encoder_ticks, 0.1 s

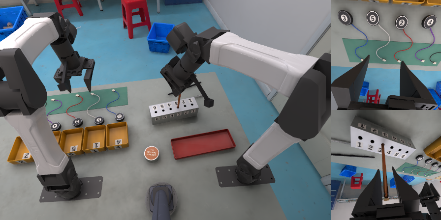R joints 37 1 99 54 86 -7, 333 -88 151, 32 32 -89, -70 71 0, 30. L joints 1 23 75 80 90 -2, 400 296 126, 4 0 -100, 6 100 0, 75. Camera -88 -6 635, 58 -5 -81, -8 -100 0
2467,2054,3172,2659,3031,1971,30,2059,2310,2904,2953,3073,2022,75

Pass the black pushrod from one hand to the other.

2467,2040,3156,2693,3030,1969,39,2059,2310,2904,2953,3073,2022,75
